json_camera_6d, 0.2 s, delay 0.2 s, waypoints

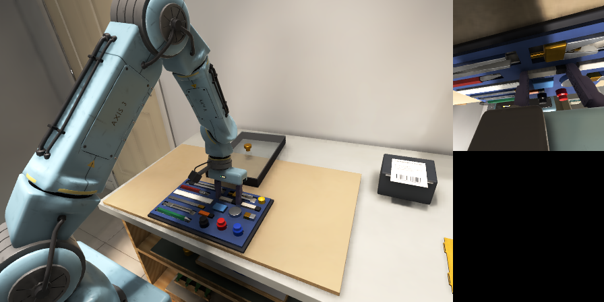R -18 127 736, 1 95 30, 86 15 -49, 55. Base. Camera 499, -12 -87 -48
{"arm": {"position": [-0.018, 0.127, 0.736], "rotation": [0.510, -0.259, 0.820, 0.860, 0.146, -0.489], "gripper": 0.055}, "base": [0.000, 0.000, 0.000]}

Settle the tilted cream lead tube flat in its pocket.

{"arm": {"position": [-0.019, 0.122, 0.733], "rotation": [0.512, -0.266, 0.817, 0.859, 0.143, -0.491], "gripper": 0.058}, "base": [0.000, 0.000, 0.000]}
